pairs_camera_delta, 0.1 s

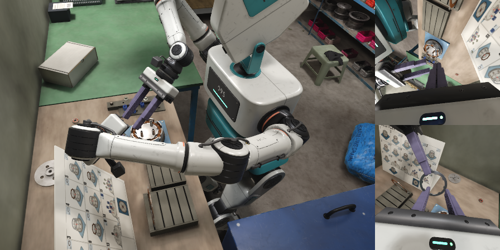R -177 -15 859, -61 78 11, -65 -58 49, 48. L -203 35 793, 1 1 100, -69 72 0, 1. Base. Camera 855, 5 -67 -74

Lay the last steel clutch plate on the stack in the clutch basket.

R: position x=+0 y=+7 z=-6 rotation rx=-0.6 ry=-1.8 rz=+0.2 | L: position x=+0 y=+2 z=+4 rotation rx=+5.5 ry=-1.2 rz=-4.3 grip=-1 | base forward=+0 left=+0 turn_left=+0.0
